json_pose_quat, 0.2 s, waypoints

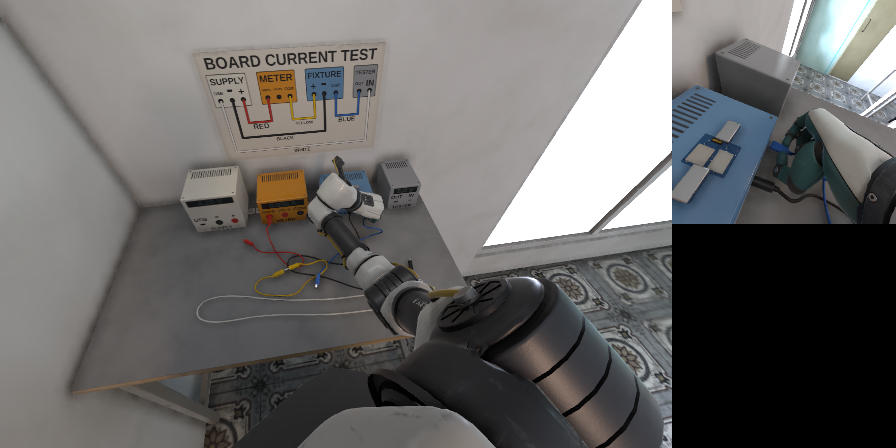R 466 -525 29, 28 -18 -94, -54 -84 0, 2, tips 18 34 106, 18 57 108, 7 45 63, -10 44 56, -22 42 51. Base. Head -40 49. Camera 51 -54 685, 50 -42 -75, -64 -77 0
{"arm": {"position": [0.466, -0.525, 0.029], "rotation": [0.049, 0.946, -0.276, 0.164], "gripper": 0.002, "thumb": [0.018, 0.034, 0.106], "index": [0.018, 0.057, 0.108], "middle": [0.007, 0.045, 0.063], "ring": [-0.010, 0.044, 0.056], "little": [-0.022, 0.042, 0.051]}, "base": [0.000, 0.000, 0.000], "head": [-0.699, 0.848]}

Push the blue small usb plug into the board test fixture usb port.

{"arm": {"position": [0.469, -0.527, 0.029], "rotation": [0.049, 0.946, -0.275, 0.165], "gripper": 0.000, "thumb": [0.021, 0.050, 0.097], "index": [0.022, 0.041, 0.098]}}
